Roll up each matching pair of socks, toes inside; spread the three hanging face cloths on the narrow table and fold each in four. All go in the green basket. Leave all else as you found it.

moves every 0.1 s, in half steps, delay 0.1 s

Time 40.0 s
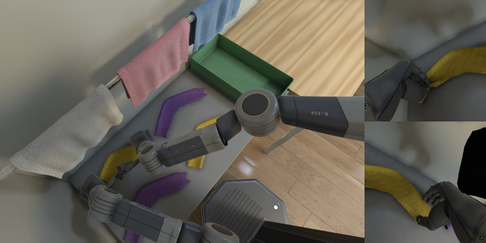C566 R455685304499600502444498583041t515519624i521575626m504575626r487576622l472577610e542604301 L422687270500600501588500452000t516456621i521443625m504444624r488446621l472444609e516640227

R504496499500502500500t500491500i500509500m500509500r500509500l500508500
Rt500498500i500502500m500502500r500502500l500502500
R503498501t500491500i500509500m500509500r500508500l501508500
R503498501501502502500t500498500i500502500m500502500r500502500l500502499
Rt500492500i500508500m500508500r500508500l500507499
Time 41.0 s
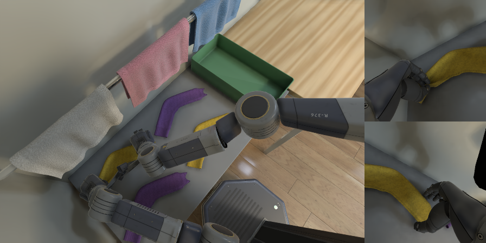C566 R455687304498600502446497584072t515504625i521590626m504591626r487591622l473592608e542605299 L422687270500600501588500452000t516456621i521443625m504444624r488446621l472444609e516640227

R504506499l500502500
hold
Rt501500500
hold
Rt501502500i500498500m500498500r500498500l500498501
Rt501504500i499499500m500499500r500495500l500495502
Rt501510500i499496500m500497499r500495500
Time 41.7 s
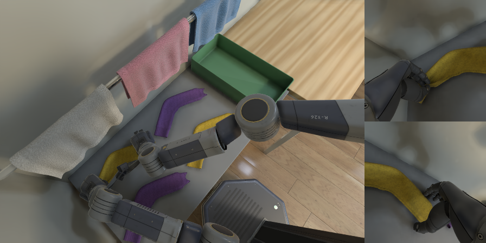C566 R455687304499600502446498584071t515503625i521590626m504590626r487589622l472592608e542605298 L422687270500600501588500452000t516456621i521443625m504444624r488446621l472444609e516640227

Rt501518500i499492500m500495499r500496500l500495501
Rt501514500i500494500r500497500l500497500
Rt500497500i500501500m500499501r500501500l500501500
R502500503t499490500m500501501
Rt499488499
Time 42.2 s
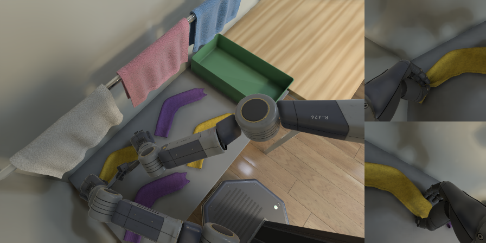C566 R455687304499600502446497584060t515511625i521586626m504586626r487587622l472589609e542605298 L422687270500600501588500452000t516456621i521443625m504444624r488446621l472444609e516640227

Rt499490499
hold
Rt500501500i500498500m500498500r500498500l500498500
Rt501506501i501500500m500499500
Rt501512501i500497500m500498500
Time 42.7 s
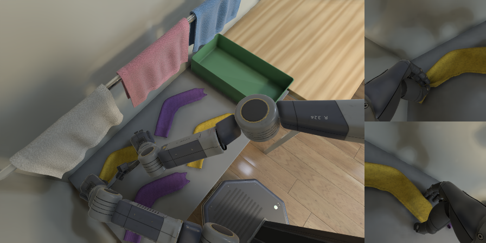C566 R455687304499600502446497584067t514504624i521586626m504586626r487586622l473585610e542605298 L422687270500600501588500452000t516456621i521443625m504444624r488446621l472444609e516640227

Rt501518500i500494500m500496499
Rt501519499i500493500m500495499
Rt500497500i500501500m500501500
Rt500489500l499504499
Rt499484500
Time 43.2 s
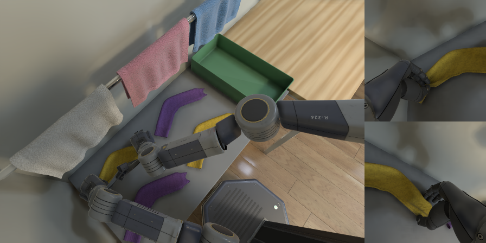C566 R455687304499600502446497584057t515512625i521584626m504585625r487585622l473584611e542605298 L422687270500600501588500452000t516456621i521443625m504444624r488446621l472444609e516640227

Rt499488499m500501500
hold
Rt500501500i500498500m500498500r500498500l500501499
Rt501506501i500499500m500499500l500500499
Rt501514500i500497499m500497499l500500499
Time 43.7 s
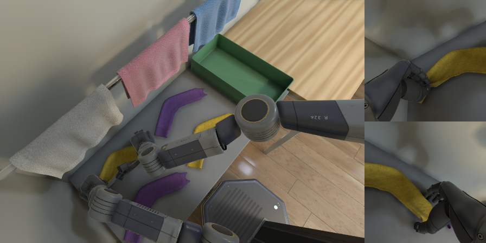C566 R455687304499600502446497584062t515507624i521584626m504584625r487584622l474583611e542605298 L422687270500600501588500452000t516456621i521443625m504444624r488446621l472444609e516640227

Rt501520499i500494499m500496499r500496500l499499498
Rt501519498i500492499m500495499r500495500l499498498
Rt500495500i500501500m500501500r500501500l499501499
Rt499487501m500502501r500502500l499504499
Rt499485501r500503500
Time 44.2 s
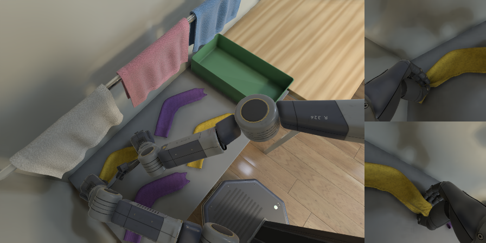C566 R455687304498600502446497584049t515517624i521580625m504582625r487582622l472583610e542605298 L422687270500600501588500452000t516456621i521443625m504444624r488446621l472444609e516640227

Rt499490500
Rt500494500
Rt501500500r500496500l500497500
Rt501508500i500497500m500498500r500498500l500498500
Rt501515499i500494500m500497499
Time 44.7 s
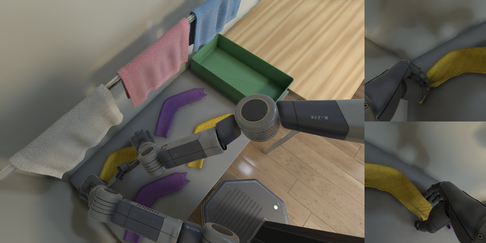C566 R455687304499600502446497584057t515509624i521581625m504582625r487581622l472583609e542605298 L422687270500600501588500452000t516456621i521443625m504444624r488446621l472444609e516640227

Rt501521498i500491500m500495499r500497500l500497500
Rt501514498r500494500l500494500
Rt499494501i500502500m500499501r500498500l500499500
hold
Rr500502500
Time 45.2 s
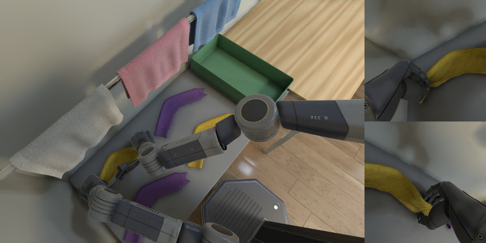C566 R455687304498600502446497584042t515520624i521577625m504578625r487578622l472580609e542605298 L422687270500600501588500452000t516456621i521443625m504444624r488446621l472444609e516640227

R504498499t500493501
Rt500495500
hold
Rt500499500m500499500r500497500l501497500
Rt501507499i500498500m500498499r500494500l501494500
